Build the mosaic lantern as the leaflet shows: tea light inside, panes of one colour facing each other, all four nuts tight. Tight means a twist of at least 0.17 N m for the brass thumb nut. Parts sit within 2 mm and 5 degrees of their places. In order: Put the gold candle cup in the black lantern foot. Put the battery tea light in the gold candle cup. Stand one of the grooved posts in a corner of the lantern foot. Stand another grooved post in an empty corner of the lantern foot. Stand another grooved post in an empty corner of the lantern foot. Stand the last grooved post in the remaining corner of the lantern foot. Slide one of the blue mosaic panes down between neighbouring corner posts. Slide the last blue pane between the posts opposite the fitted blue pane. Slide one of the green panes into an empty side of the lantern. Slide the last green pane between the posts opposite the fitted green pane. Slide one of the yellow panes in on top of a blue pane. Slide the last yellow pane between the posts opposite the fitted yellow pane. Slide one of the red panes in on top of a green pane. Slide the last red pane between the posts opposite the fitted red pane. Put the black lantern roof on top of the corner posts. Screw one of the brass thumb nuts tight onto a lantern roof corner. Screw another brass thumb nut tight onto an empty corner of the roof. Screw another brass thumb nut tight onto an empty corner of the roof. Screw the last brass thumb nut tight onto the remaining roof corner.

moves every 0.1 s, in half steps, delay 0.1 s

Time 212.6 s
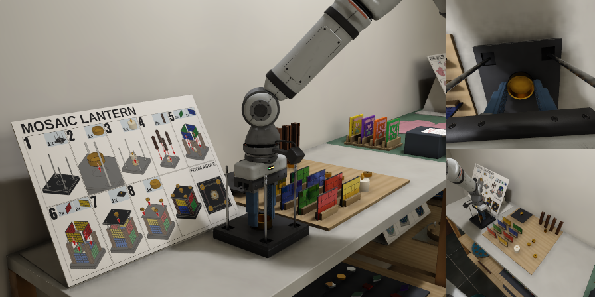C514 R518597484501600500432500427043e588478477

R501508498
R503506500
hold
hold
R500500500
hold
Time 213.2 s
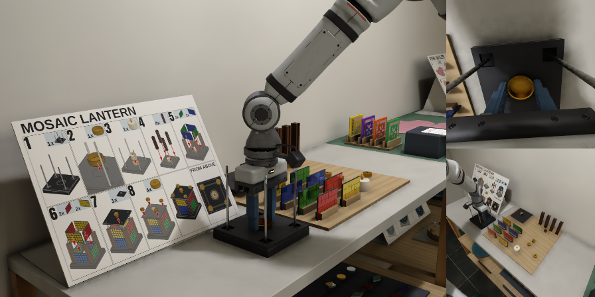C514 R518598484501600500432500427043e587479477

R500500500500500500514
R500500500500500500511
hold
hold
R500500500
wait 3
R500488500
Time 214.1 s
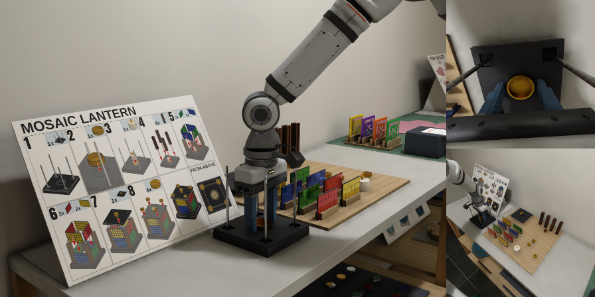C514 R518598484501600500432500427054e587479477

R500474500
R502454501
R506440505
R521436518
R537442535
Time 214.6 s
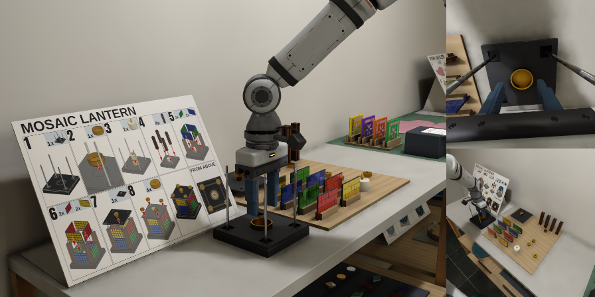C514 R520587485500600500432500427054e593472477

R558460556
R576476572
R591490582
R594496588
R596500589
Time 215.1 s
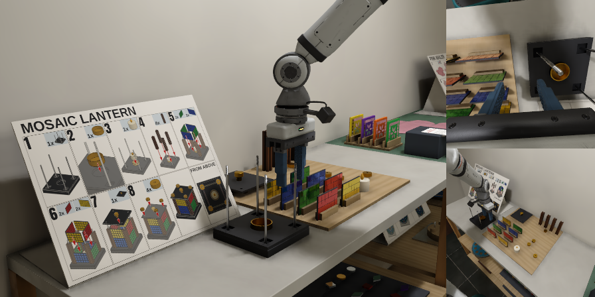C514 R540581504500600500432500427054e606461486

R596500589
R598500590
R598500590
R598500590
R596500589
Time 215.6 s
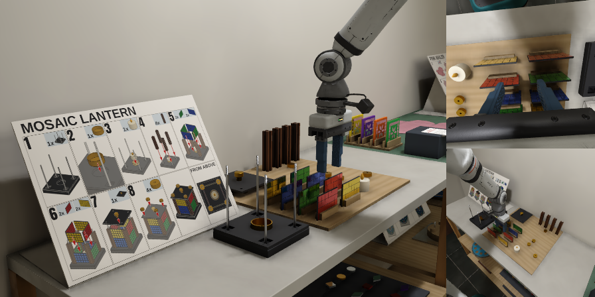C514 R565581527500600499432499427054e620454496

R593504586
R585510580
R567518565
R548524546
R526524525
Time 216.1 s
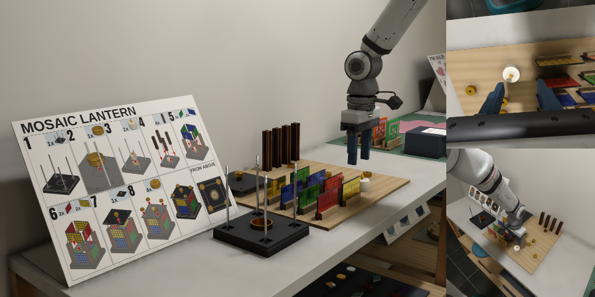C514 R585584544500600499432499427054e628454505

R512522511
hold
R500504500
hold
R500500500
R500502500
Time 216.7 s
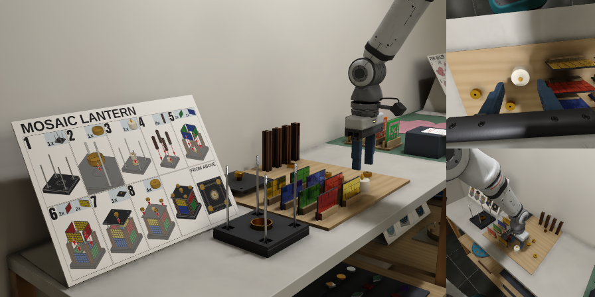C514 R586587546500600500432500427054e627455507

R500508500
R500518500
R500534500
R502546501
R502544501
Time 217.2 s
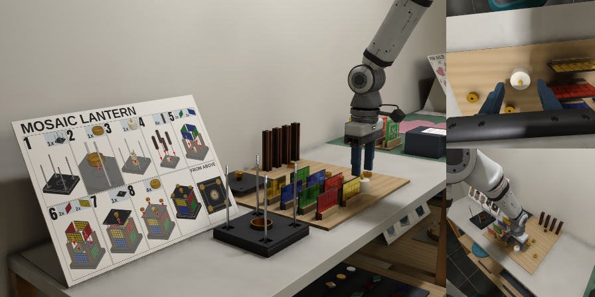C514 R586594546500600500432500427054e623458511

R500534500
R501520498
R501508498
R500502500
hold
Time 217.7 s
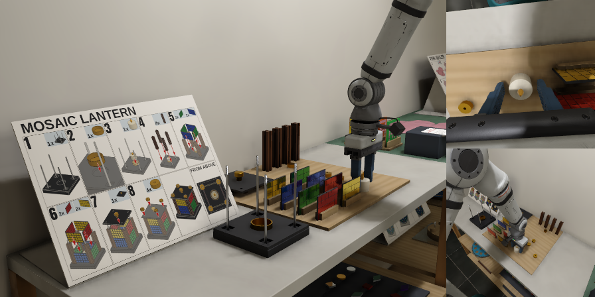C514 R586599546500600500432500427054e621461513

R500500500502500501471
hold
hold
hold
hold
hold
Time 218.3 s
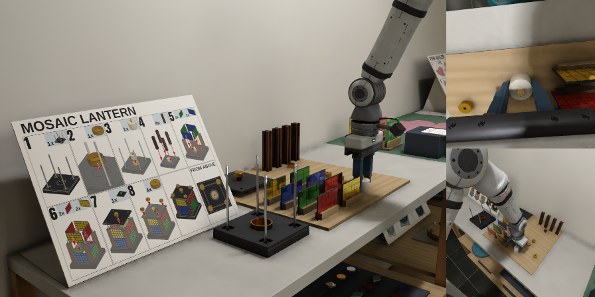C514 R586599546500600501432500427036e621461513

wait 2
R500488500
R498476499
R496456495
R488442489
R472434474
